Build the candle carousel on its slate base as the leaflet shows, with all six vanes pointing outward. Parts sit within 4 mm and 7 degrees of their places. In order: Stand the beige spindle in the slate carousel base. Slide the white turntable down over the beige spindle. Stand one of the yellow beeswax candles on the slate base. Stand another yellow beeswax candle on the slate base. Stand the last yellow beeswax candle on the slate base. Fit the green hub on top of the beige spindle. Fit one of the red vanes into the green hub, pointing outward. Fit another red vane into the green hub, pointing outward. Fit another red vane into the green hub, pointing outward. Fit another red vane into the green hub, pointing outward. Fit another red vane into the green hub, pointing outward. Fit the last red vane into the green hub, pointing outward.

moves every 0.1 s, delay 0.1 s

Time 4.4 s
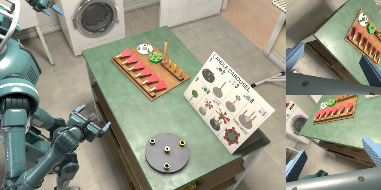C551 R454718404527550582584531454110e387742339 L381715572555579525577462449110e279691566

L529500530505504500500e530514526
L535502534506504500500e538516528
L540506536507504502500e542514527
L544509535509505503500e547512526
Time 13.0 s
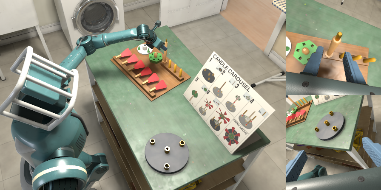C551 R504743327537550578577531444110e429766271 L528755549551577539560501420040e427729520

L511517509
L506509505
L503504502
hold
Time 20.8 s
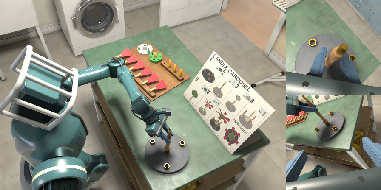C551 R504743327537550578577531444110e429766272 L531759402560576475460501408027e467732483

hold
L497497501
L493492503
L489486505
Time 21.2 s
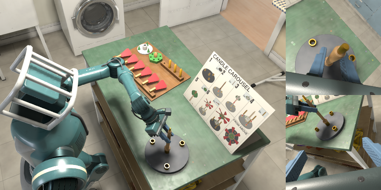C551 R504743327537550578577531444110e429766272 L530759403560576475460501408027e467732483

L486482507
L482478514500499500500
Re500500499 L479477523500497500500e488485521
L481483533500496500500
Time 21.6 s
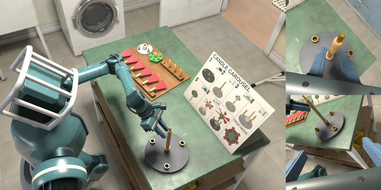C551 R504743327537550578577531444110e429766272 L525752406560576475460501408027e465728487

L485491540500494500514
L490499547500492500500
L493505552500491499500
L494508558500491499500
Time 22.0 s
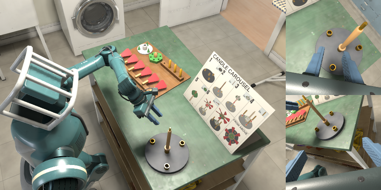C551 R504743327537550578577531444110e429766271 L518747422562576480468501405040e457726499

L494509563500490499500
L493509567501489499500
L493509567501488499500e453504530
L493509566500488499500e452503525
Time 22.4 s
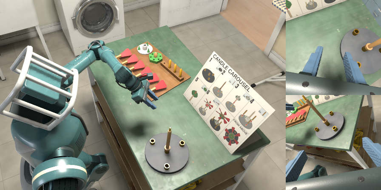C551 R504743328537550578577531444110e429766271 L515751447566574489482502402041e440730514

L493509566500489500500e452502521
L493508567500489500500e451500518
L493510568500488499500
L493510568500488499500
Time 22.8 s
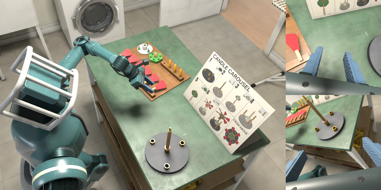C551 R504743327537550578577531444110e429766271 L511754475567574500498502400041e420731523

L493509566501489499500
L493509567501489499500
L492509566500489499500
L492509567500488499500
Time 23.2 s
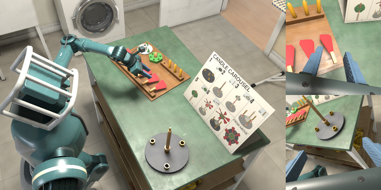C551 R504743327537550578577531444110e429766271 L508758503568573511514502401041e403731526

L492509567500488499500
L492510568501489499500
L492509568501489499500
L492509567500489499500
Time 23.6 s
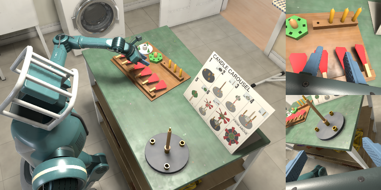C551 R504743327537550578577531444110e429766271 L504762531566572522530502405041e394730526

L492509567500488499500
L492509567501488498500
L493509566501488498500
L493509561500490499500e511501501
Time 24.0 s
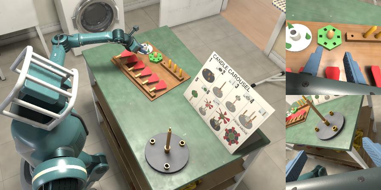C551 R504743327537550578577531444110e429766271 L500766559563571533546501411041e393731526

L494507555500491499500
L495504544501492499500
L497504529501494500500
L499502515
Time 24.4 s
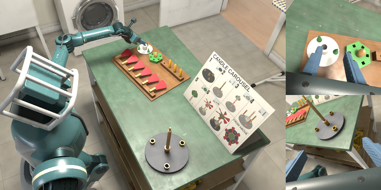C551 R504743328537550578577531444110e429766271 L497769582559570541557500418041e398732526

hold
hold
hold
L503510501
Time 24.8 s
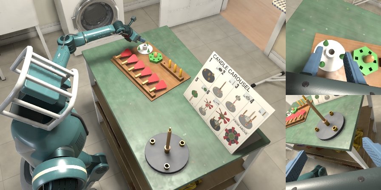C551 R504743327537550578577531444110e429766271 L497769586558570543559501419041e399732526

L506520504500500499500
L509530506
L510533507
L509530506
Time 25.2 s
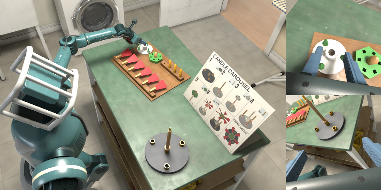C551 R504743328537550578577531444110e429766271 L499776587558569543559500419041e402734526

L506522505
L503512503
L502505501
L501502500
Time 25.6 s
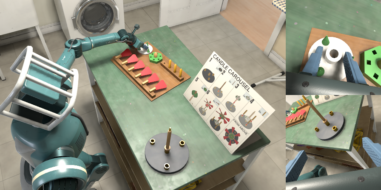C551 R504743328537550578577531444110e429766271 L502786589558569543559500419041e408738525

hold
L500500500
L500499500500500500460
L500499500500500500460
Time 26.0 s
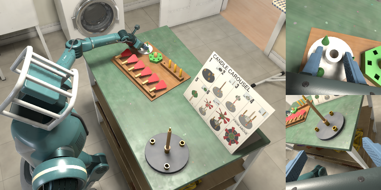C551 R504743328537550578577531444110e429766271 L502787589558569543559501419041e408738525

L500500500500500500463
hold
L500499500
L500495500
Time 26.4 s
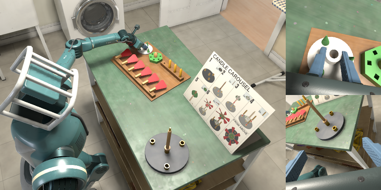C551 R504743327537550578577531444110e429766271 L502786589558569543559501419028e408738525

L500490500
L500482500
L500478500
L500483500
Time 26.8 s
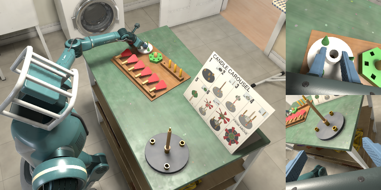C551 R504743328537550578577531444110e429766271 L502783589558569543559501419028e407737525

hold
hold
hold
L501487496
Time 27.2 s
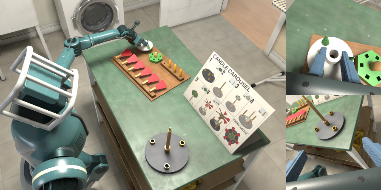C551 R504743328537550578577531444110e429766271 L502778589558569543559501419028e407736525

L502475490500501500500
L504472480500503500500
L506479470500505500500
L508481458500506500500
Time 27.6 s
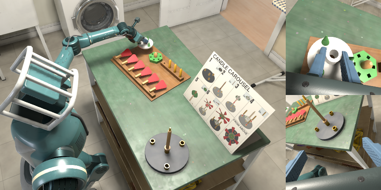C551 R504743327537550578577531444110e429766271 L503771585559569542558501418028e405734526

L510482449500508500500
L511481442500509500500
L512480437500509500500
L512479435500509500500e500493501
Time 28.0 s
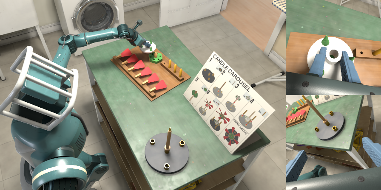C551 R504743327537550578577531444110e429766271 L507763565563569536549501413028e400732526

L513479434499510500500
L513479434499510500500
L513479434499510500500
L512479435500510500500
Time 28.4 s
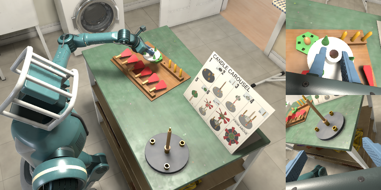C551 R504743328537550578577531444110e429766271 L513753535568569526535501406028e403730526

L513479434500510500500
L513479435500510500500e529494496
L512479435500510500500e531492495
L511480435500510500500e535492491
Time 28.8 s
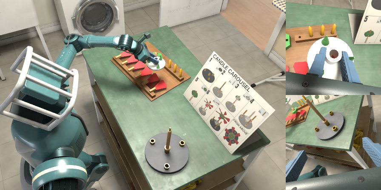C551 R504743328537550578577531444110e429766271 L518745511570569518524501403028e411729525

L511480434500509500500e537491489
L511480435499509500500
L510481433499510500500
L509483434500510500500
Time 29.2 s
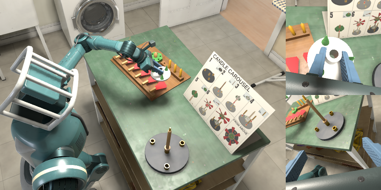C551 R504743328537550578577530444110e429766271 L523737484572569508510501401028e426725521

L509482433500510500500
L508483434500510500500
L508484432500510500500
L506486431500510500500e536483466
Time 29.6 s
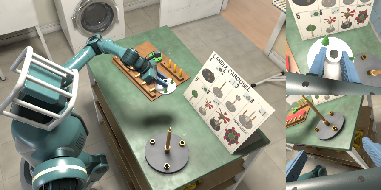C551 R504743328537550578577531444110e429766271 L527730456572569497496500400028e443721511

L505487432500511499500
L503489432499511499500
L502492431499511500500
L499495431500510500500
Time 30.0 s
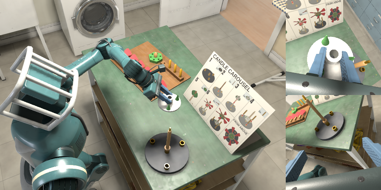C551 R504743328537550578577531444110e429766271 L529725427571569487481501402028e458714496

L496498432500510500500
L493503435500510499500
L491506444499510499500
L490509457499508500500
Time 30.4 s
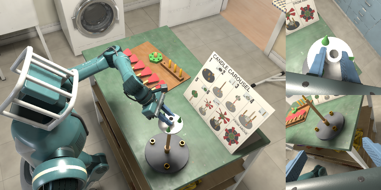C551 R504743327537550578577531444110e429766271 L528724399568569477467501405028e468711479

L491509471500505500500
L495505486500502500500
L497502495
hold
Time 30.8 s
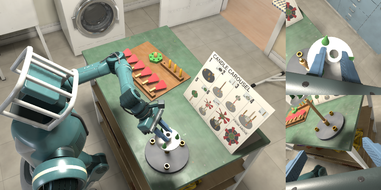C551 R504743327537550578577531444110e429766271 L525727386566569471460501408028e471712471

hold
hold
hold
L503500512
L506500523
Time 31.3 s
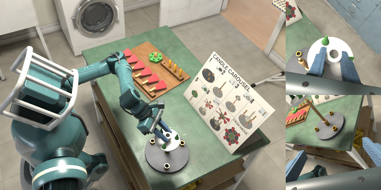C551 R504743327537550578577531444110e429766271 L525727386566569471460500408028e471712471

L508500530
L508501529
L507503525
L505504520
